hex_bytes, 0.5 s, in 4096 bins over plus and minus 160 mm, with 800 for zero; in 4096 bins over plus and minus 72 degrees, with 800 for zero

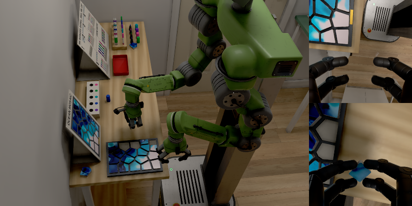R -55 1234 951, -1 100 1, -41 -1 91, 9, tips 18 -12 131, 18 13 131, -18 11 131, -18 -14 131. L 128 1176 722, 0 100 0, 98 0 21, 40, tips 19 28 131, 18 -28 130, -18 -28 131, -18 28 130. Base. Camera 1302, 3 75 66, 100 -4 0

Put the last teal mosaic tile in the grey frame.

5AD3A48017FF7FD55DFFF8008008008008008008008008008008008007FD8047FF800800800AEB800800800800800800800800800800800800800800800
